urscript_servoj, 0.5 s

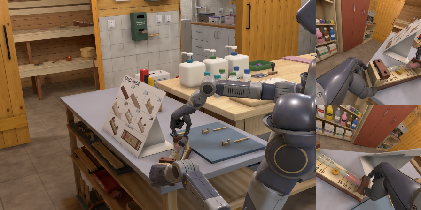R joints 55 76 -81 75 71 -57 5, 618 -304 896, 1 0 -100, 97 24 1, 12, tips 14 27 124, 15 65 125, 6 43 75, -10 40 66, -22 39 60. L joints 7 24 -42 85 11 -43 69, 564 -77 826, 18 -74 -64, -97 -23 0, 35, tips 16 -12 124, 16 -80 125, 6 -45 63, -11 -43 56, -22 -42 51. Torso joints 526. Base. Camera -52 979 1494, 49 -82 -31, -86 -50 -5
servoj([0.9557, 1.3254, -1.4107, 1.3094, 1.2329, -1.0011, 0.0915]) # right
rq_move(223) # right
set_thumb([0.014, 0.027, 0.124]) # right
set_index([0.015, 0.065, 0.125]) # right
set_middle([0.006, 0.043, 0.075]) # right
set_ring([-0.010, 0.040, 0.066]) # right
set_little([-0.022, 0.039, 0.060]) # right
servoj([0.1254, 0.4103, -0.7400, 1.4819, 0.1905, -0.7537, 1.2004]) # left
rq_move(161) # left
set_thumb([0.016, -0.012, 0.124]) # left
set_index([0.016, -0.080, 0.125]) # left
set_middle([0.006, -0.045, 0.063]) # left
set_ring([-0.011, -0.043, 0.056]) # left
set_little([-0.022, -0.042, 0.051]) # left
set_torso([0.526])
set_base([0.000, 0.000, 0.0000])

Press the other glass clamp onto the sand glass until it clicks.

servoj([0.9447, 1.2952, -1.4256, 1.2793, 1.2204, -0.9803, 0.0747]) # right
rq_move(217) # right
set_thumb([0.015, 0.027, 0.124]) # right
set_index([0.015, 0.068, 0.126]) # right
set_ring([-0.011, 0.040, 0.066]) # right
set_little([-0.021, 0.039, 0.060]) # right
servoj([0.1214, 0.4184, -0.7386, 1.4717, 0.1945, -0.7562, 1.2042]) # left
rq_move(202) # left
set_thumb([0.016, -0.032, 0.122]) # left
set_index([0.017, -0.059, 0.122]) # left
set_middle([0.006, -0.046, 0.063]) # left
set_ring([-0.011, -0.044, 0.056]) # left
set_torso([0.525])
set_base([0.000, 0.000, 0.0002])
